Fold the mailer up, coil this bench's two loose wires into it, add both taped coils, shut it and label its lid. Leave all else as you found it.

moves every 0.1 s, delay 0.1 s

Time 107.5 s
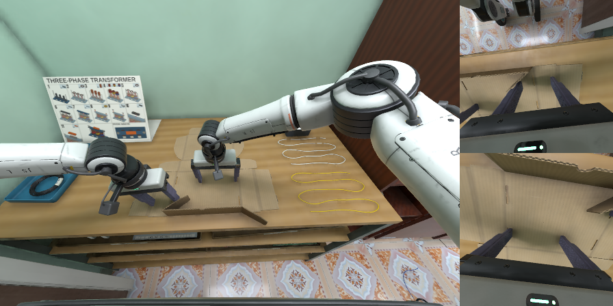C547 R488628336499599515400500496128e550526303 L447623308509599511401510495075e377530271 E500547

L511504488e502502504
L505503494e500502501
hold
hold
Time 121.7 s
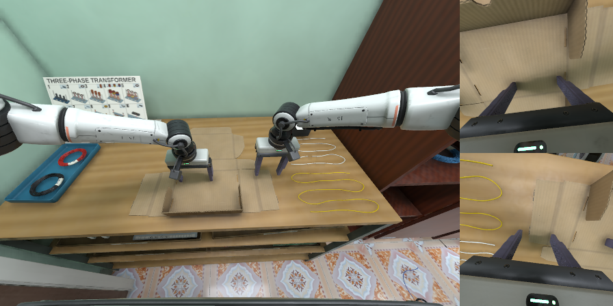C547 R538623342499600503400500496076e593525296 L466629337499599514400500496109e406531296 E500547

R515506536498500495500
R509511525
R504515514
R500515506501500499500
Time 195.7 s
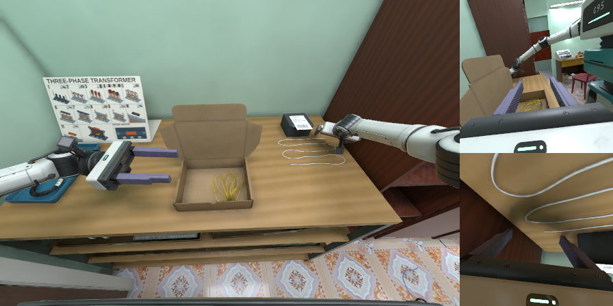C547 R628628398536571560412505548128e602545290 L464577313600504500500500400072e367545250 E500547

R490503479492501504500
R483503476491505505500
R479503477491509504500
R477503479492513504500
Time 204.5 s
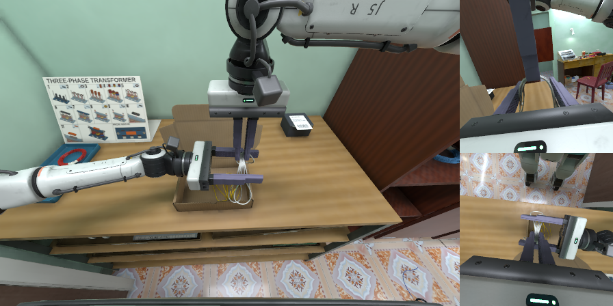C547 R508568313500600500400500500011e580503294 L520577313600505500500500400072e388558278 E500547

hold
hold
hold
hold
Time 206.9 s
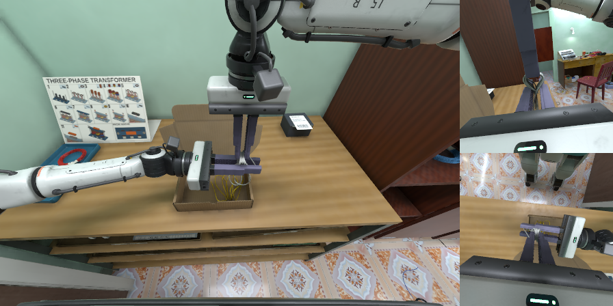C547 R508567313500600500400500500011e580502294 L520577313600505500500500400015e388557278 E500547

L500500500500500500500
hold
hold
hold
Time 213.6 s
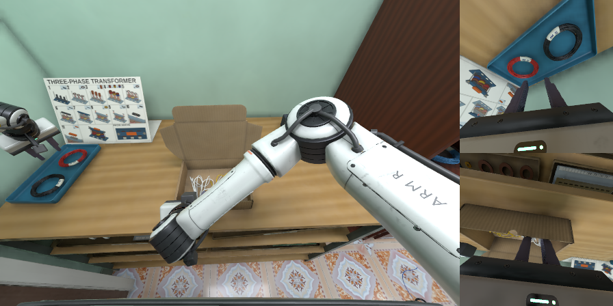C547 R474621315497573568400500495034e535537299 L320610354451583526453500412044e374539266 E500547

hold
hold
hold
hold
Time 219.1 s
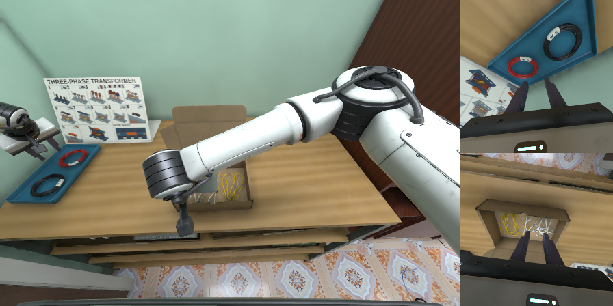C547 R477603314499591541400499498035e548527302 L320610354451583526453500412044e374539266 E500547

R544478509491518505500
R551483509494521505500 L500500500
R551484509496521505500
R551484509496522505500
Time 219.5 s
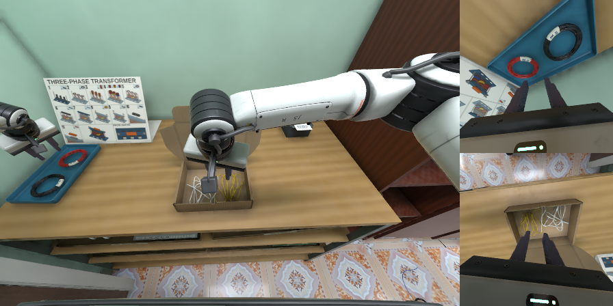C547 R499592319500596528404492528035e574522301 L320610354451583526453500412044e374539266 E500547

R551484509495522505500
R551484510495522505500
R551484510495522505500
R548484512495522505500
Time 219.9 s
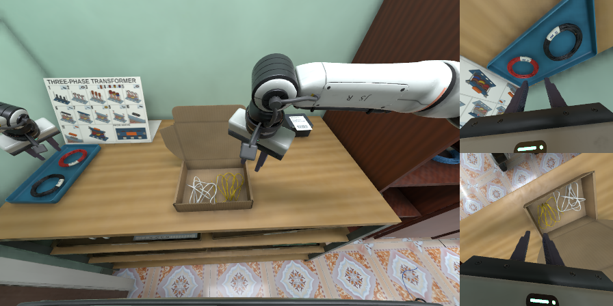C547 R519586322500598522417487555035e590522296 L320610354451583526453500412044e374539266 E500547

R544483516494522505500
R534482526491523506500
R524482536488525507500
R517482542486525508500
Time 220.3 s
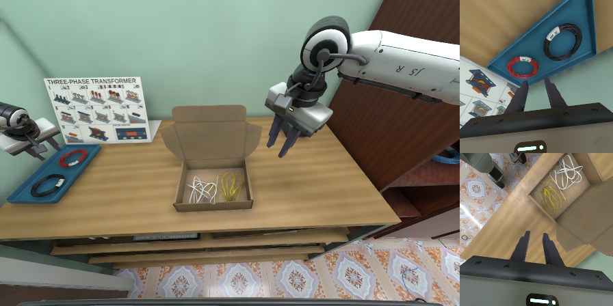C547 R536578331496599511443489581035e604522289 L320610354451583526453500412044e374539266 E500547

R514481544486525508500
R513482542488524507500
R512483539489522506500
R510486534491519506500
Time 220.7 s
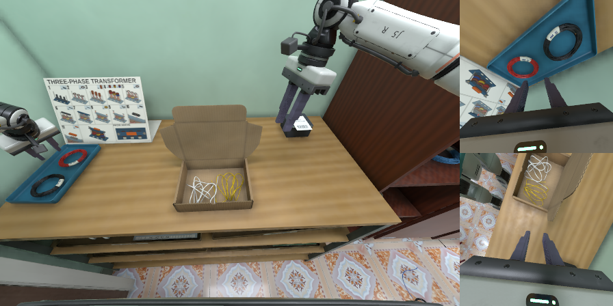C547 R542570349485599493477503597035e596521293 L320610354451583526453500412044e374539266 E500547

R507488528493515505500
R505493518496510502500
R502497508499504500500
hold
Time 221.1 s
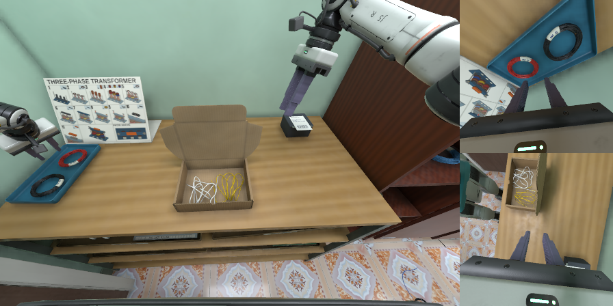C547 R545566359476596487495513599035e583519298 L320610354451583526453500412044e374539266 E500547

hold
L500502500
L498512501
L496524502
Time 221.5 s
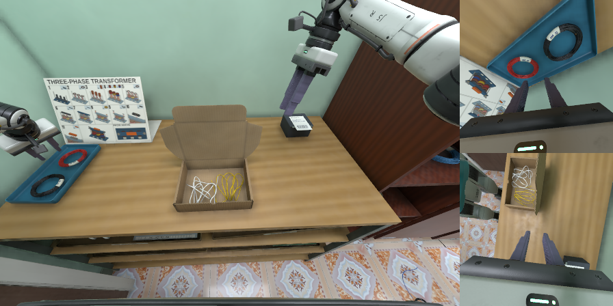C547 R545566360476596487495512599035e582519299 L320612354451583526453500412044e374540266 E500547

L496531503
L496533503
L496528502
L496521501
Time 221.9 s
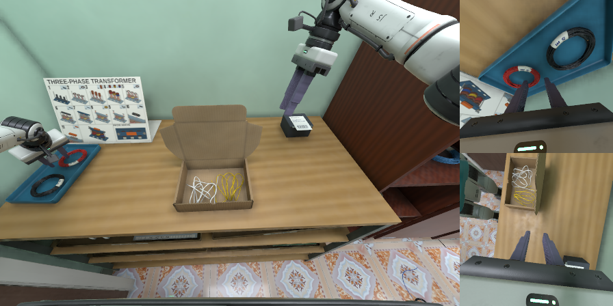C547 R545566360477596487495512599035e582519298 L318626355451583526453500412044e379547272 E500547

L498512501
hold
hold
hold
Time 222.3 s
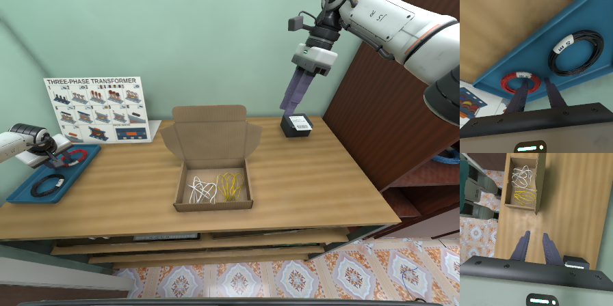C547 R545566360477596487495512599035e582519298 L317629356451583526453500412044e381549273 E500547

L500500500500500500460
L500500500500500500460
L500500500500500500460
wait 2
L500500500500500500472
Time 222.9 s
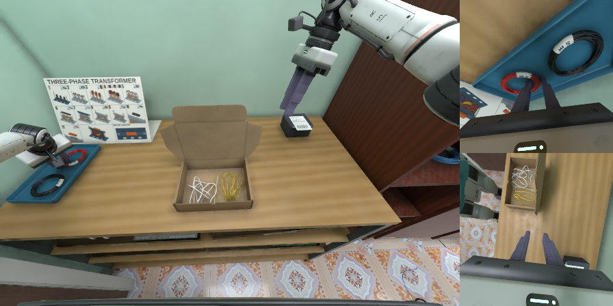C547 R545566360477596487495512599035e582519298 L317628356451583526453500412017e381549273 E500547

hold
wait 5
L500498500
L502488499
L504476498
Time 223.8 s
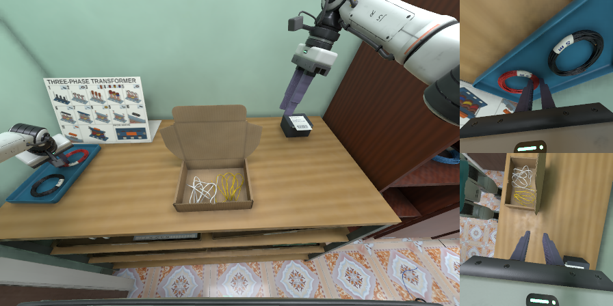C547 R545566360477596487495512599035e582519298 L317628356451583526453500412017e380549273 E500547

L506466497
L507460496
L511457495
L516458494500499499500
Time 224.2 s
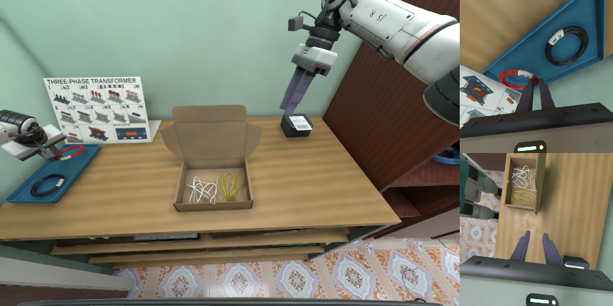C547 R545566360477596487495512599035e582519298 L320613354450583526453500412015e373539265 E500547

L529471491500497499500
L542486487500495498500
L549495485500494498500
L552498485500494497500
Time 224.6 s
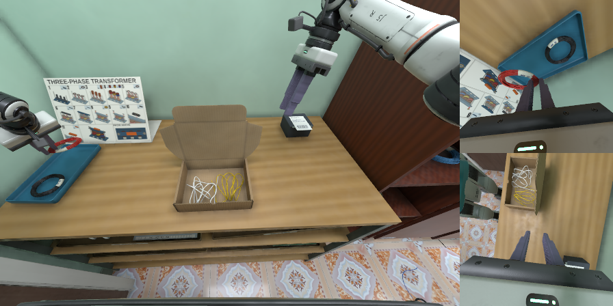C547 R545566360477596487495512599035e582519298 L332602350451583525457501410015e370536259 E500547

L553499485500494497500
Re499500500 L553499485500494497500e500496501
L553499485500494497500e503495504
L553498485499494497500
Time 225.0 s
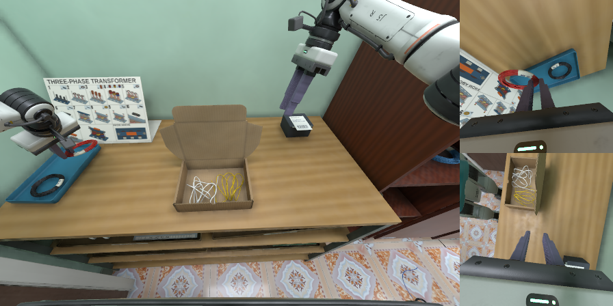C547 R545566360477596487495512599035e582518298 L354600344451585521465503406015e369534257 E500547

L553498484499494497500
L554498485500494497500
L553499485500494497500
L553499485500494497500
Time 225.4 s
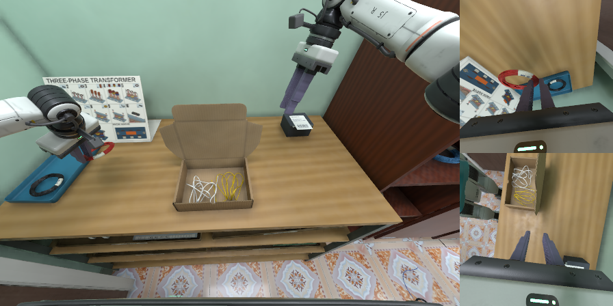C547 R545565360477596487495512599035e582518298 L380598336453586517474505403015e372533263 E500547

L553499485499494497500
L553498485499494498500
L553498485500495498500
L553498485500495497500e519496524
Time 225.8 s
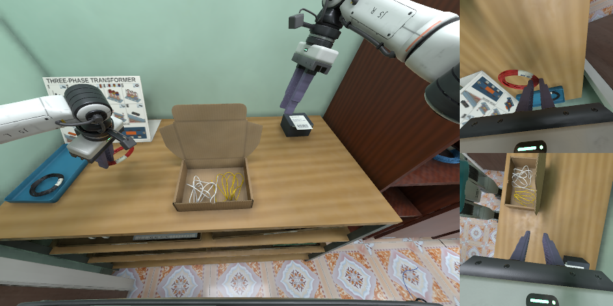C547 R545565360477596487495512599035e582518298 L400597330454588513482505402015e377533270 E500547

L552498485500494497500e523486526
L552497485500494497500e528478527
L553497485500494497500e532473526
L552497485500494497500e536474525
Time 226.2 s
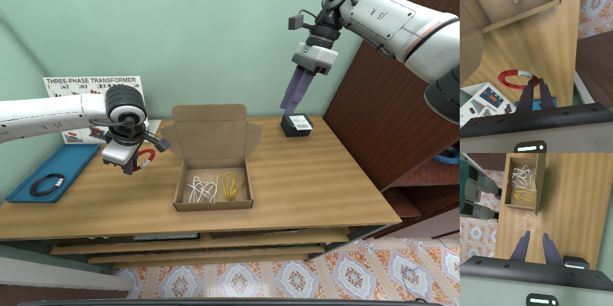C547 R545565360477596487495512599035e582518298 L423597324456589510490506401015e387528282 E500547

L552497484500494497500e537480523
L552498485500494497500e540482521
L552499490500496498500e543487520
L552501494500497499500e545496519
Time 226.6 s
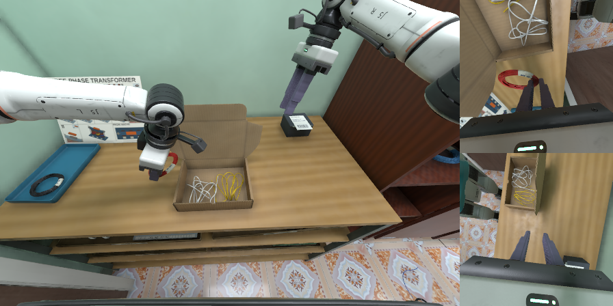C547 R545565360477596487495512599035e582518298 L448595317458591506500506400015e409517294 E500547

L554503498
L554504501
L553504503
L553504503
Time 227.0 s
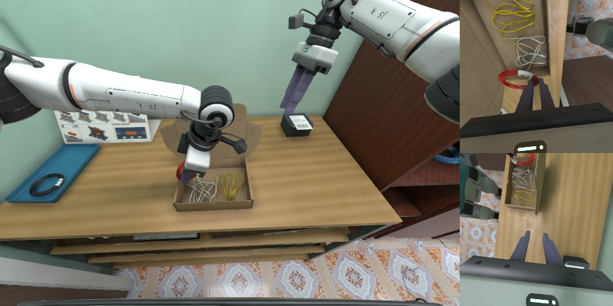C547 R545565360477596487495512599035e582518298 L469596316458591504502506400015e425518300 E500547

L552505503
L550506502
L539512502
L525519502
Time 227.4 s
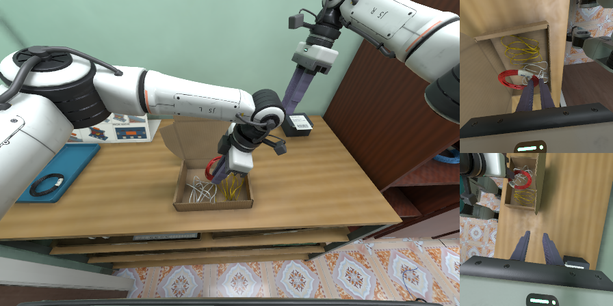C547 R545565360477596487495512599035e582518298 L491599317458591504503506400015e447522302 E500547

L512527502
L505533501
L502536501
L502535501
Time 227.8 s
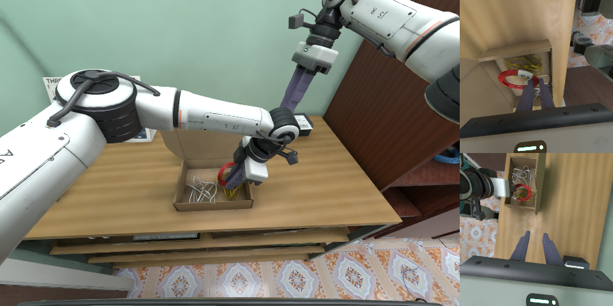C547 R545565360477596487495512599035e582518298 L499610317459591504502506400015e455529301 E500547

L502531500
L502525500
L501515500
L500506500
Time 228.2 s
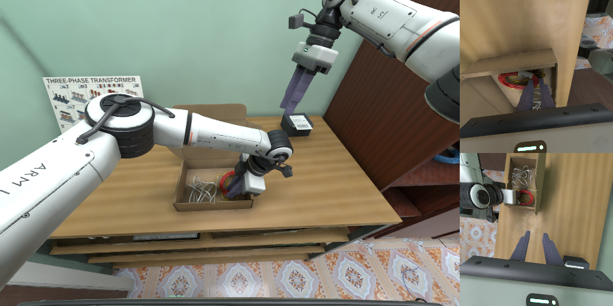C547 R545565360477596487495512599035e582518298 L500624318459591505502506400015e458537301 E500547

hold
hold
hold
L500500500500500500500
hold
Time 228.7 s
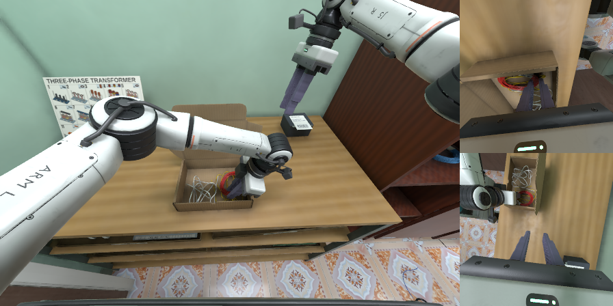C547 R545565360477596487495512599035e582518298 L500624318459591505502507400015e458537301 E500547

hold
hold
L500500500
hold
hold
hold
L500500500
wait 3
L500500500500500500529
hold
hold
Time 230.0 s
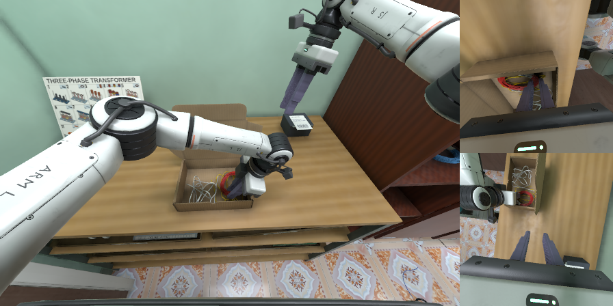C547 R545565360477596487495512599035e582518298 L500624318459591505502507400015e459537301 E500547

hold
hold
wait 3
L500499500
L499489500
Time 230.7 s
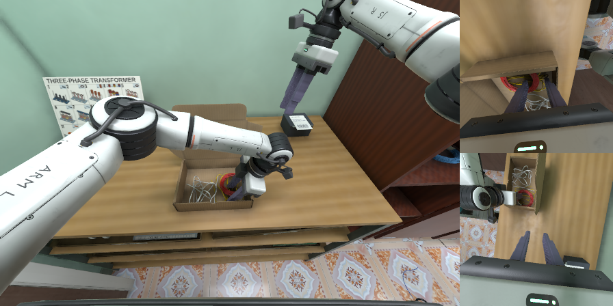C547 R545565360477596487495512599035e582518298 L500624318459591505502507400044e459537301 E500547

L497476500500500499500
L491465500
L483460499
L470465499
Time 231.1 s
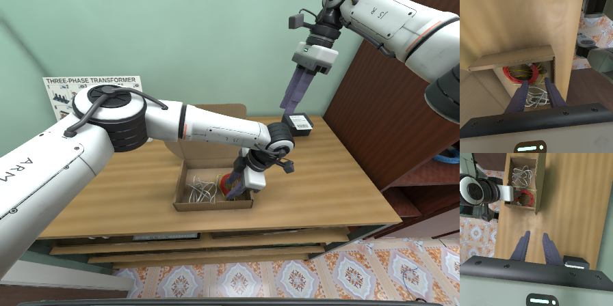C547 R545565360477596487495512599035e582518298 L498614317460591505502507400044e455531302 E500547

L458473498
L451477498
L450479498499500500500
L449485500498502499500
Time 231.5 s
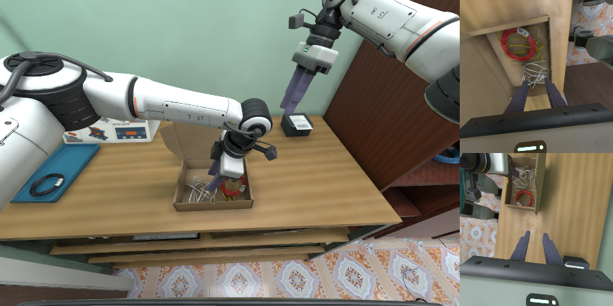C547 R545565360476596487495512599035e582518298 L482601317460591506502507400044e437522302 E500547

L448491503498505497500
L448495505497506495500
L448497507497507493500
L448499507497508493500
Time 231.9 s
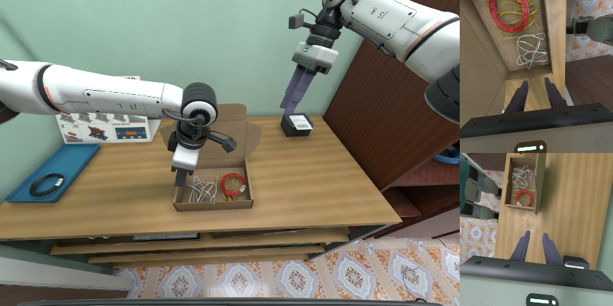C547 R545565360476596487495512599035e582518298 L460596318465594506496505400044e411519296 E500547

L448499507497508493500
L448498507497508493500e452504462
L448498507498508493500e458504460
L448498506498508494500
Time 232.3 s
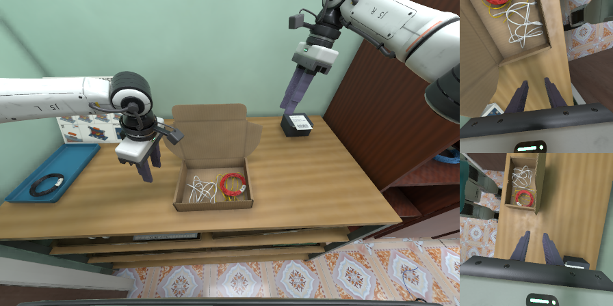C547 R545565360476596487495512599035e582518298 L437596321478597505484501401044e387521281 E500547

L448498506497508494500
L448498507497508493500
L448499507497508493500
L448499506497508493500
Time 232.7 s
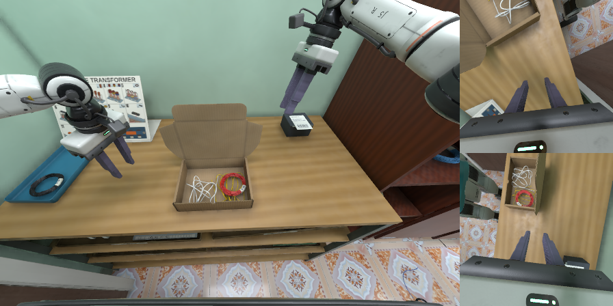C547 R545565360476596487495512599035e582518298 L414595324489599503472500404044e373524264 E500547

L448499506498508494500
L447502507499508497500
L447507508501507501500e496502491
L447511509502507504500e497500492
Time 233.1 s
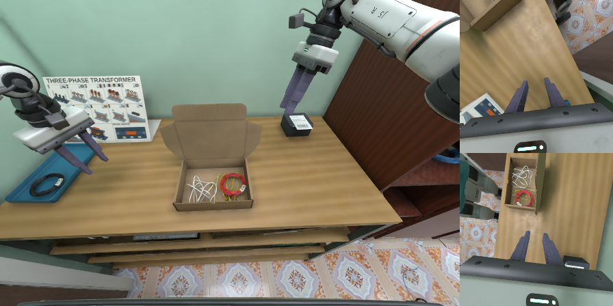C547 R545565360477596487495512599035e582518298 L391595326499600501461500408044e368528255 E500547

L446513509503507506500
L446514509504507506500
L446514509504507506500
L446513510503507506500
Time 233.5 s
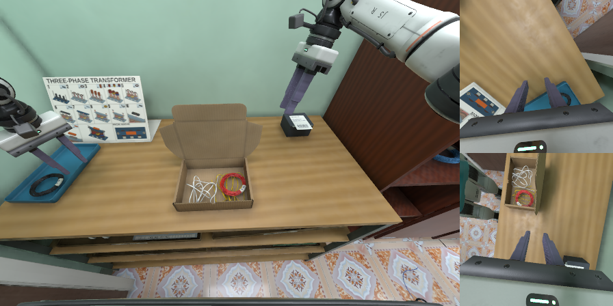C547 R545565360477596487495512599035e582518298 L368600330493600505452501412044e367529252 E500547

L447513510503506507500
L448513510504506506500
L450513510504507506500
L458511508503506505500
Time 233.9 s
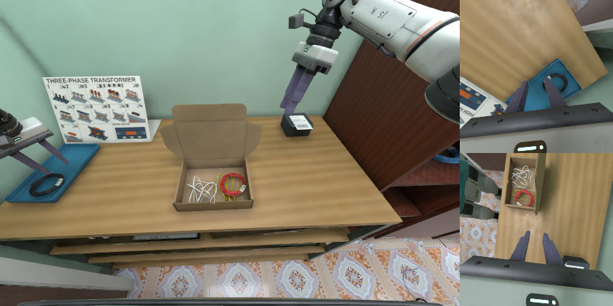C547 R545565360477596487495512599035e582518298 L344606334486598510444501417044e368531253 E500547

L470508507502504504500
L484503505
L495501502
L499500500501500501500
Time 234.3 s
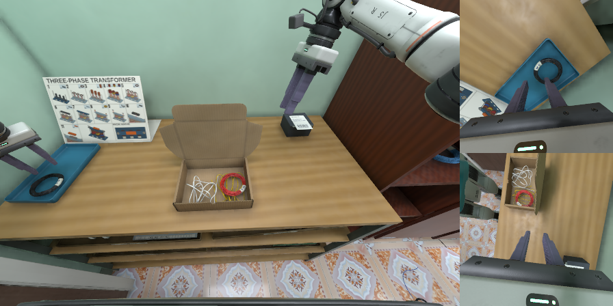C547 R545565360477596487495512599035e582518298 L331610336482597514439500421044e369533257 E500547

L500500500
hold
hold
hold
L499512502
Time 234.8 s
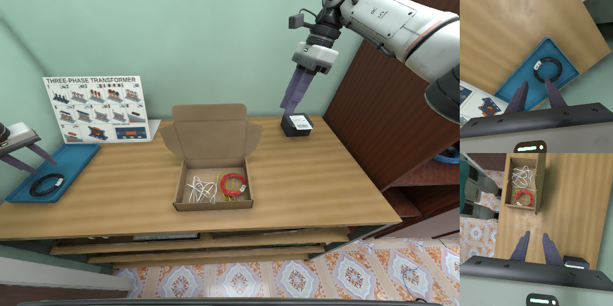C547 R545565360477596487495512599035e582518298 L330610336481597515439500421044e369533257 E500547

L498525503
L497533503
L497533504
L498529502
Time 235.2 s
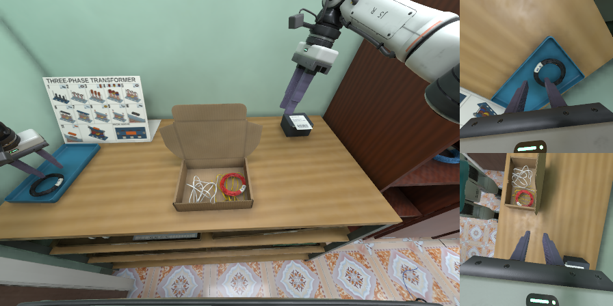C547 R545565360477596487495512599035e582518298 L330619337481597515439500421044e370536260 E500547

L499522501
L499512501
hold
hold
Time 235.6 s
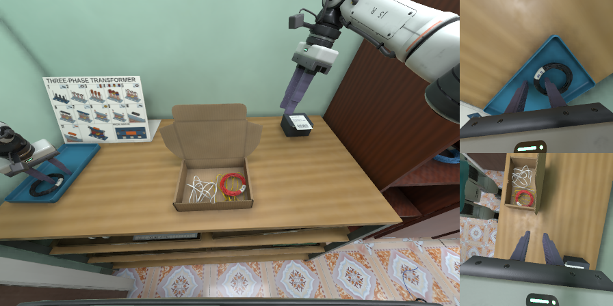C547 R545565360477596487495512599035e582518298 L329628338481597515439500421044e373541263 E500547

hold
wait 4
L499500499500500500460
L499500499500500500460
L500500500500500500460
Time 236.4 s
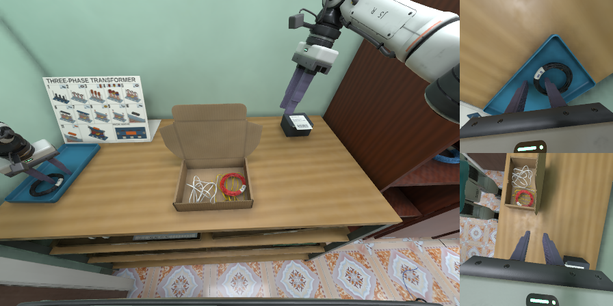C547 R545565360477596487495512599035e582518298 L329628338481597515439500421044e372541263 E500547

hold
hold
L500500500500500500472
hold
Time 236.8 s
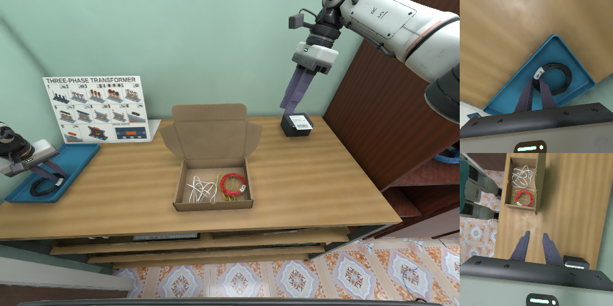C547 R545565360477596487495512599035e582518298 L329628338481597515439500421018e372541263 E500547

hold
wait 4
L500493500e499494500
L501481499e496488495
L502469498
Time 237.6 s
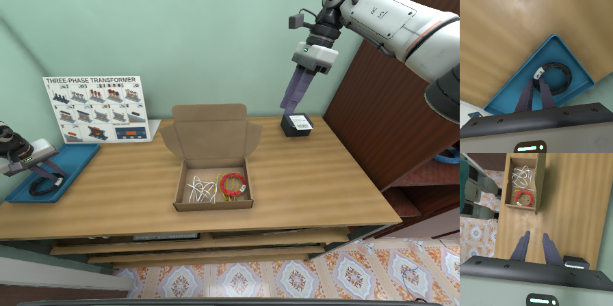C547 R545565360477596487495512599035e582518298 L329626338481597515439500421018e372540263 E500547

L503461498
L505457498
L509455497499501500500
L521463497499503499500
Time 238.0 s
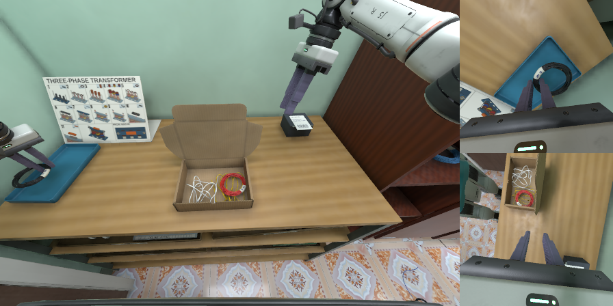C547 R545565360477596487495512599035e582518298 L331609337481597515438500421018e369533258 E500547

L538479496500506499500
L550492496500508499500
L555496496500509499500
L556496496499510498500
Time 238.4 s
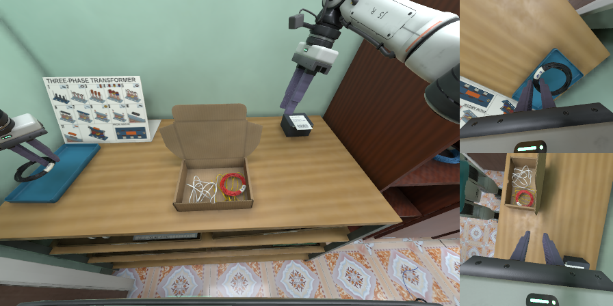C547 R545565360477596487495512599035e582518298 L348601336483597517431500427018e367531250 E500547

L556496495499510498500
L556497495499509498500e500496497
L556497496500509498500e501495502
L556496496500509498500
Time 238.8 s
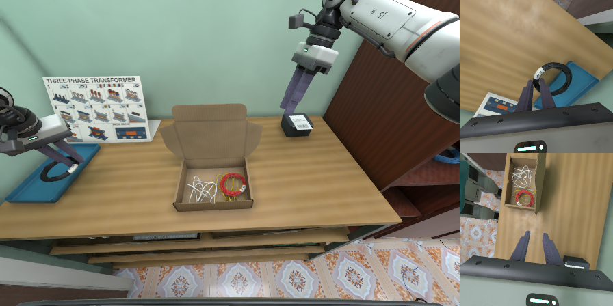C547 R545565360477596487495512599035e582518298 L372599334487597519422501438018e366530247 E500547

L556496495499509498500
L556496495499510498500
L556497495500510498500
L555497495500509499500
